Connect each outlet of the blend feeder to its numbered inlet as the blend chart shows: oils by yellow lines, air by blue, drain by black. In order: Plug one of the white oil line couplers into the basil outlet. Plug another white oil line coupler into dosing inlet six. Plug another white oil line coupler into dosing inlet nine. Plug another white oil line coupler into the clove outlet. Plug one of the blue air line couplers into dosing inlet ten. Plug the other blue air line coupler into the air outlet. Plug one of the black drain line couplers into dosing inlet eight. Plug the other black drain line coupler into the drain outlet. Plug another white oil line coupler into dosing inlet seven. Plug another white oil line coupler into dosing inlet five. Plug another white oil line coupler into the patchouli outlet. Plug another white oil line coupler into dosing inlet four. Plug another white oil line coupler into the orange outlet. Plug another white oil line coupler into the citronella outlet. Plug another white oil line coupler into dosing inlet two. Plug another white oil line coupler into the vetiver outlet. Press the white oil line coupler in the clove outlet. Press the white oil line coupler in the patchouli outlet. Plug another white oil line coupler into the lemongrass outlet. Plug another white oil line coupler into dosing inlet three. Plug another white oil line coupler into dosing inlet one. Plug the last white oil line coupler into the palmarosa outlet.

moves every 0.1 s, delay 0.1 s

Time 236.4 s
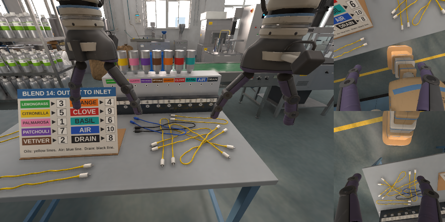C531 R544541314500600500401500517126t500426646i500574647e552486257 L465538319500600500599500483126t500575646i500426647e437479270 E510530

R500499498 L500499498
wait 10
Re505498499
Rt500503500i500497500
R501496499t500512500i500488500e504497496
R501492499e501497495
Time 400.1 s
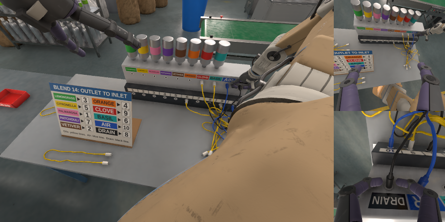C553 R600634393504594535401500512026t500478630i500521631e594522335 L465539323533582548594475478126t500575646i500426647e427488231 E455552

R492486455500484500500
R492492458500475501500
R491498462500469501500
R490502464500468501500
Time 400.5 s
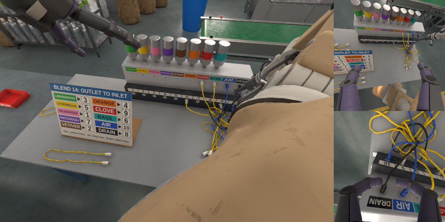C553 R597630377496594535401501485026t500478630i500521631e594512331 L465539324533581548594475478126t500575646i500426647e427488232 E455552

R489504464499468500500
R487505464499468500500
R485506464500468501500
R485507464500468501500
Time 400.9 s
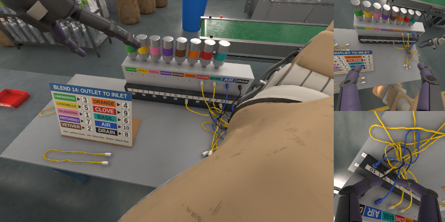C553 R591632362481594528418501442026t500478630i500521631e594511330 L465539324533582548594475478126t500575646i500426647e427488232 E455552

R485507465500468500500
R484508465500468500500
R485508465500468500500
R485507465499468500500
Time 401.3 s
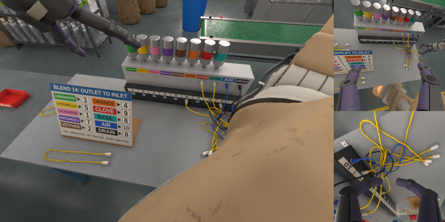C553 R584636347470594517452501412026t500478630i500521631e594514332 L465539324533582548594475478126t500575646i500426647e427488232 E455552

R484507465499468500500
R484507466500468500500
R484507467500469501500
R484508466499469500500
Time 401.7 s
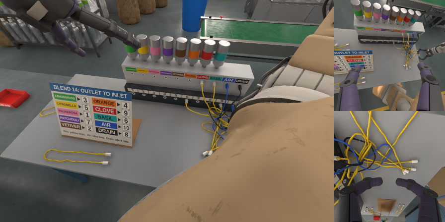C553 R578639333466594501497500400026t500478630i500521631e594517334 L465539324533582548594475478126t500575646i500426647e427488232 E455552

R483510469500469500500
R482512471500469500500
R480514473500469500500
R478516476500469500500
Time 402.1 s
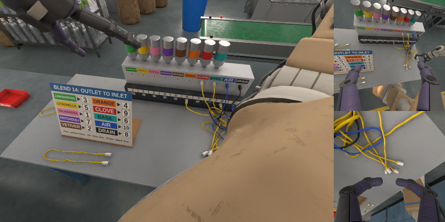C553 R570645320469594486541500409026t500478630i500521631e593522336 L465539324533582548594475478126t500575646i500426647e427488232 E455552

R478518478500469499500
R477520479500469499500
R476522481500468499500
R477523482500468499500
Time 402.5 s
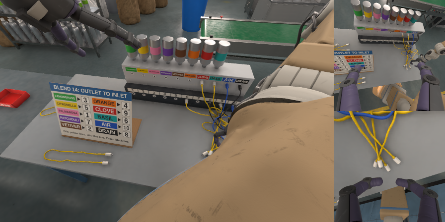C553 R561653311478594474577500436026t500478630i500521631e595533337 L465539324533582548594475478126t500575646i500426647e427488232 E455552

R480526484500470499500
R484528487500475500500
R490520491500483500500
R496507496
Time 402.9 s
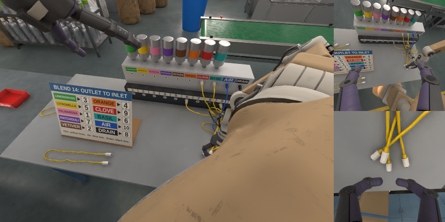C553 R553665305490594467596501472026t500478630i500521631e595554335 L465539324533582548594475478126t500575646i500426647e427488232 E455552

hold
hold
R501516496
R501532494
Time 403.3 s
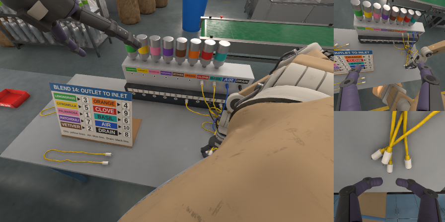C553 R553666305491594467597500475026t500478630i500521631e595558335 L465539324533581548594475478126t500575646i500426647e427488232 E455552

R500530495500500499500
R500519498
R500509499
R500504498501500500500
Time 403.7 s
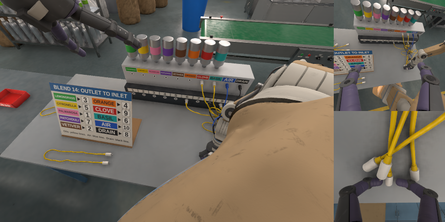C553 R553678304492594466597499475026t500478630i500521631e593568331 L465539324533582548594475478126t500575646i500426647e427488232 E455552

hold
Rt500500501
hold
Rt500505501i500496501
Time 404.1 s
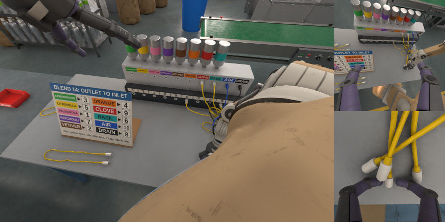C553 R553678304492594467597499475025t500479629i500521630e593569331 L465539324533581548594475478126t500575646i500426647e427488232 E455552

hold
Ri500496501
Rt500502501i500496501
Rt500502501i500496501
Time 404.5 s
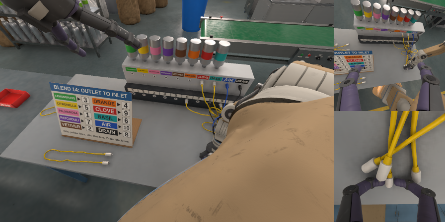C553 R553678304492594467597499475016t500483629i500517630e593569331 L465539324533582548594475478126t500575646i500426647e427488232 E455552

Ri500496501
Rt500498500i500500501
Rt500505496i500489494
Rt500512492i500480486
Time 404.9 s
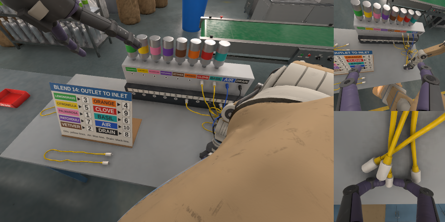C553 R553678304492594467597499475013t500484629i500514630e593569331 L465539324533581548594475478126t500575646i500426647e427488232 E455552

Rt500518488i500474480
Rt500514492i500479486
Rt500511495i500483491
Rt500507498i500488495
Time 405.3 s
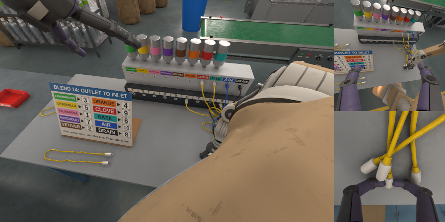C553 R553679304492594467597499475009t500486628i500512628e593569331 L465539324533582548594475478126t500575646i500426647e427488232 E455552

hold
hold
Rt500510495i500484491
R499487499500502500500t500512493i500480488
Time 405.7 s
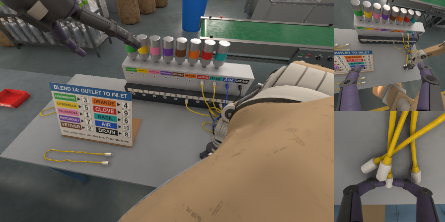C553 R553678304492594467597499475010t500486629i500512630e593569331 L465539324533581548594475478126t500575646i500426647e427488232 E455552

R498466500500506500500t500514491i500478485
R494458502500515500500t500511494i500482489
R488466504500525500500t500510494i500484490
R482478506500530501500t500512493i500481488
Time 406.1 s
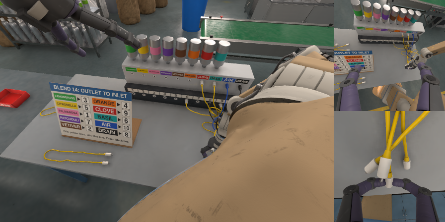C553 R551666305488594469592499461009t500486629i500512629e595559334 L465539324533582548594475478126t500575646i500426647e427488232 E455552

R476485509500533501500t500514491i500478485
R472489511500534501500t500516490i500476483
R471491512500534500500t500514492i500478486
R471492512500533500500t500512493i500481488
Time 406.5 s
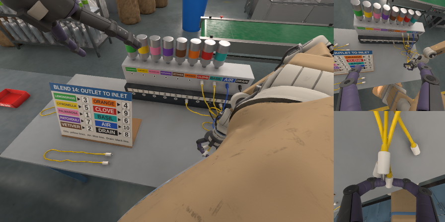C553 R541661309474594478564500423009t500486629i500512629e596553335 L465539324533582548594475478126t500575646i500426647e427488232 E455552

R473492514500533501500t500509496i500485492
R476492518500533501500t500509495i500485491
R481492522500533500500i500486492
R487494518501526500500t500509495
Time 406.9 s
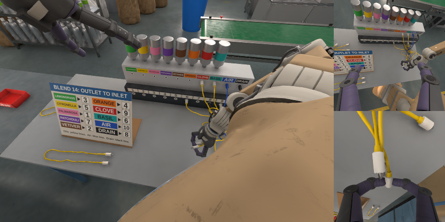C553 R530658317467594492521499402009t500486629i500512630e595556335 L465539324533581548594475478126t500575646i500426647e427488232 E455552

R494496508501513500500t500508496i500488493
R499498501
hold
R501499499500500500500
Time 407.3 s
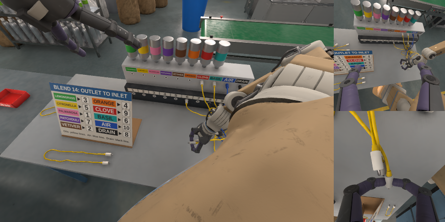C553 R528657321466594499503500400009t500486629i500512630e595556335 L465539324533581548594475478126t500575646i500426647e427488232 E455552

Rt500509495i500487493
hold
hold
hold
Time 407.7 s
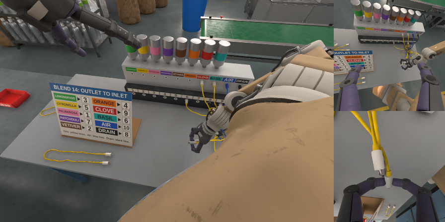C553 R528657321466594499503499400009t500486630i500512630e595556335 L465539324533581548594475478126t500575646i500426647e427488232 E455552

hold
hold
hold
hold
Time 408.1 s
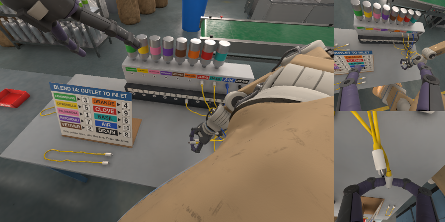C553 R528657321466594499503500400010t500486630i500512630e595556335 L465539324533582548594475478126t500575646i500426647e427488232 E455552

hold
hold
hold
hold
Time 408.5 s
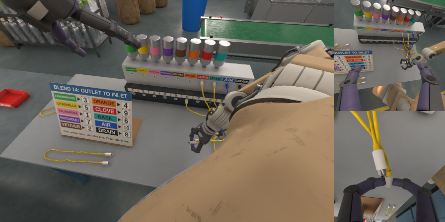C553 R528657321466594499503500400010t500486630i500512630e595556335 L465539324533582548594475478126t500575646i500426647e427488232 E455552

hold
hold
hold
hold
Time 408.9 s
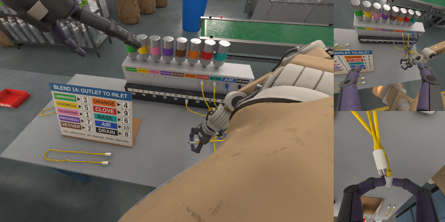C553 R528657321466594499503500400010t500486630i500512630e595556335 L465539324533582548594475478126t500575646i500426647e427488232 E455552

hold
hold
hold
hold
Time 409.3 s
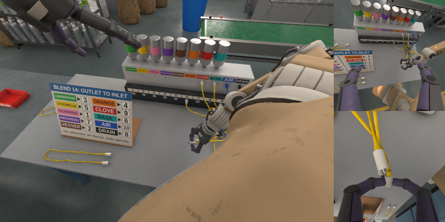C553 R528657321466594499503500400010t500486630i500512630e595556335 L465539324533581548594475478126t500575646i500426647e427488232 E455552

hold
hold
hold
hold
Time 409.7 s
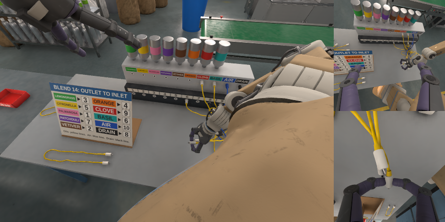C553 R528657321466594499503500400010t500486630i500512630e595556335 L465539324533581548594475478126t500575646i500426647e427488232 E455552

hold
hold
hold
hold
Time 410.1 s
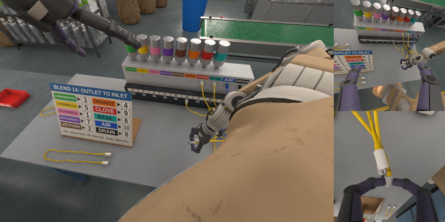C553 R528657321466594499503500400010t500486630i500512630e595556335 L465539324533581548594475478126t500575646i500426647e427488232 E455552

hold
hold
hold
hold
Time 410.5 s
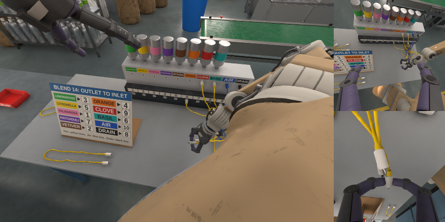C553 R528657321466594499503500400010t500486630i500512630e595556335 L465539324533582548594475478126t500575646i500426647e427488232 E455552

hold
hold
hold
hold
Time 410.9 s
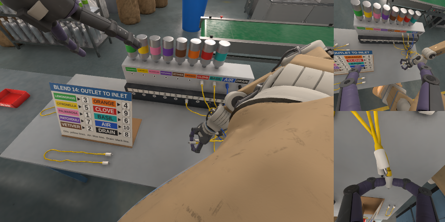C553 R528657321466594499503500400010t500486630i500512630e595556335 L465539324533582548594475478126t500575646i500426647e427488232 E455552

hold
hold
hold
hold
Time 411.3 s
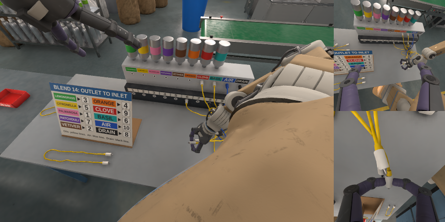C553 R528657321466594499503500400010t500486630i500512630e595556335 L465539324533582548594475478126t500575646i500426647e427488232 E455552

hold
hold
hold
hold
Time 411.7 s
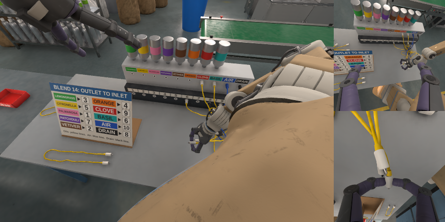C553 R528657321466594499503500400010t500486630i500512630e595556335 L465539324533582548594475478126t500575646i500426647e427488232 E455552

hold
hold
hold
hold
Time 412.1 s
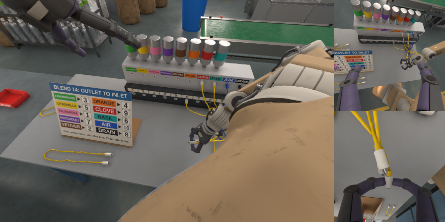C553 R528657321466594499503500400010t500486630i500512630e595556335 L465539324533581548594475478126t500575646i500426647e427488232 E455552

hold
hold
hold
hold
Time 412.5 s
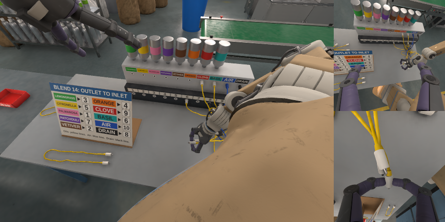C553 R528657321466594499503500400010t500486630i500512630e595556335 L465539324533582548594475478126t500575646i500426647e427488232 E455552

hold
hold
hold
hold
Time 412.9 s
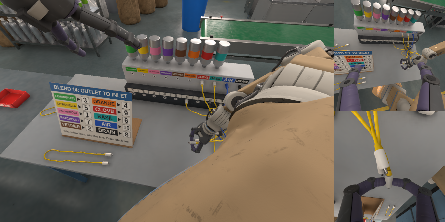C553 R528657321466594499503500400010t500486630i500512630e595556335 L465539324533582548594475478126t500575646i500426647e427488232 E455552

hold
hold
hold
hold
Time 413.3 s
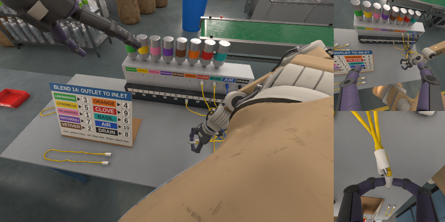C553 R528657321466594499503500400010t500486630i500512630e595556335 L465539324533582548594475478126t500575646i500426647e427488232 E455552

hold
hold
hold
hold
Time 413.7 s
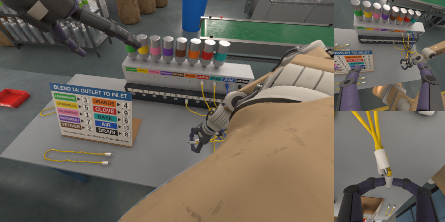C553 R528657321466594499503500400010t500486630i500512630e595556335 L465539324533581548594475478126t500575646i500426647e427488232 E455552

hold
hold
hold
hold
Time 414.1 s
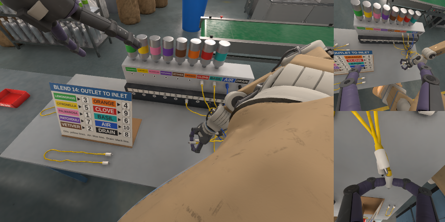C553 R528657321466594499503500400010t500486630i500512630e595556335 L465539324533582548594475478126t500575646i500426647e427488232 E455552

hold
hold
hold
hold
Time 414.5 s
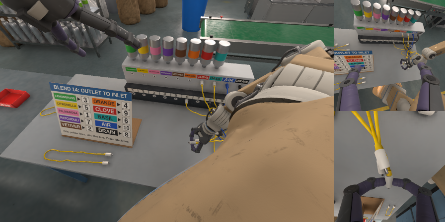C553 R528657321466594499503500400010t500486630i500512630e595556335 L465539324533582548594475478126t500575646i500426647e427488232 E455552

hold
hold
hold
hold
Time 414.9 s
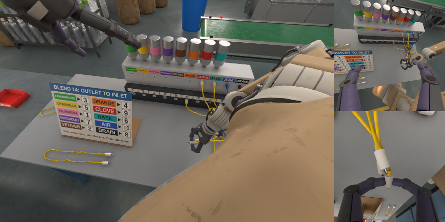C553 R528657321466594499503500400010t500486630i500512630e595556335 L465539324533582548594475478126t500575646i500426647e427488232 E455552

hold
hold
hold
hold
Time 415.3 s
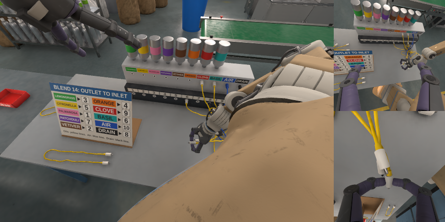C553 R528657321466594499503500400010t500486630i500512630e595556335 L465539324533582548594475478126t500575646i500426647e427488232 E455552

hold
hold
hold
hold
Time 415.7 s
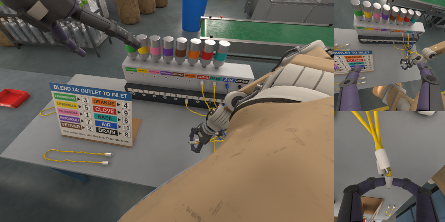C553 R528657321466594499503500400010t500486630i500512630e595556335 L465539324533582548594475478126t500575646i500426647e427488232 E455552

hold
hold
hold
hold
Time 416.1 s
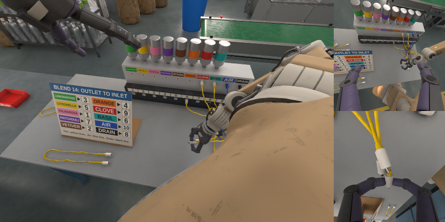C553 R528657321466594499503500400010t500486630i500512630e595556335 L465539324533581548594475478126t500575646i500426647e427488232 E455552

hold
hold
hold
hold
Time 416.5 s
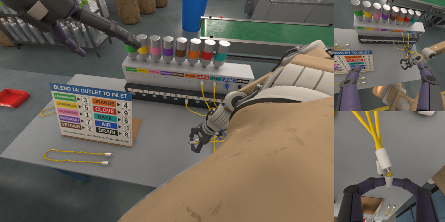C553 R528657321466594499503500400010t500486630i500512630e595556335 L465539324533582548594475478126t500575646i500426647e427488232 E455552

hold
hold
hold
hold
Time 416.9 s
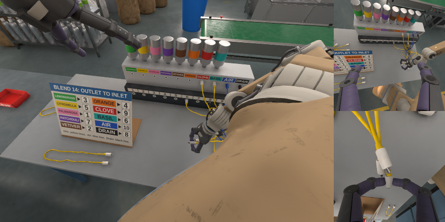C553 R528657321466594499503500400010t500486630i500512630e595556335 L465539324533581548594475478126t500575646i500426647e427488232 E455552

hold
hold
hold
hold
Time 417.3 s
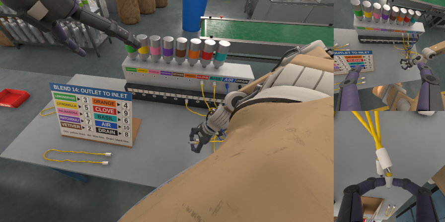C553 R528657321466594499503500400010t500486630i500512630e595556335 L465539324533581548594475478126t500575646i500426647e427488232 E455552

hold
hold
hold
hold
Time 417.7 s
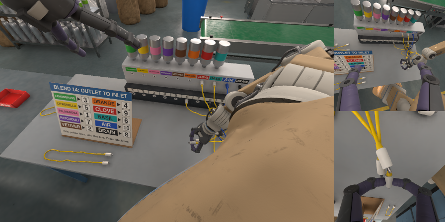C553 R528657321466594499503500400010t500486630i500512630e595556335 L465539324533581548594475478126t500575646i500426647e427488232 E455552

hold
hold
hold
hold
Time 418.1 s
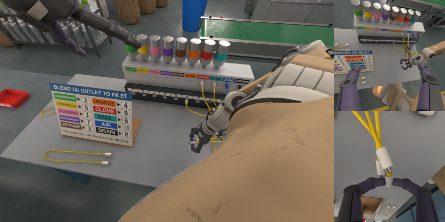C553 R528657321466594499503500400010t500486630i500512630e595556335 L465539324533582548594475478126t500575646i500426647e427488232 E455552

hold
hold
R496496511500514500500
R492494524500527500500
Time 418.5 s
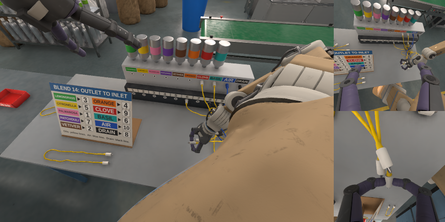C553 R528657322466594499501499400010t500486630i500512630e595556335 L465539324533582548594475478126t500575646i500426647e427488232 E455552

R491493530501533500500t500511494i500485492
R491493531501534500500
R493493531500533500500
R494494531500533500500
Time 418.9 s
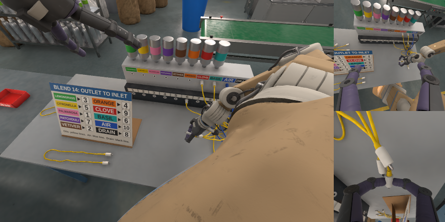C553 R524655335469594515456500410009t500486630i500512631e594558335 L465539324533582548594475478126t500575646i500426647e427488232 E455552

R498496530500534499500t500512492i500481489
R502497530500534499500t500514491i500478486
R506499531501534500500t500516489i500476483
R510501531501534500500t500517488i500474481
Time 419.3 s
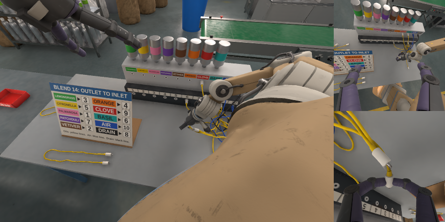C553 R524654349480594527419499441009t500487629i500512631e590563336 L465539324533582548594475478126t500575646i500426647e427488232 E455552

R512502529500533499500t500518487i500471478
R512502529500534499500
R513503530500534500500t500516489i500474481
R514504530500532500500i500473480
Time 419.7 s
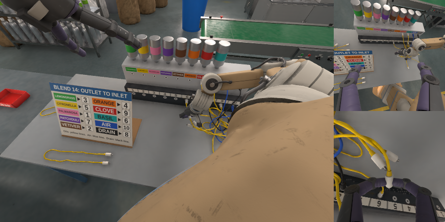C553 R529655362495594534401500486008t500487629i500512630e585569338 L465539324533582548594475478126t500575646i500426647e427488232 E455552

R520508535500524499500t500518488i500472479
R526513540500515499500
R531518542i500472478
R533520540501502500500
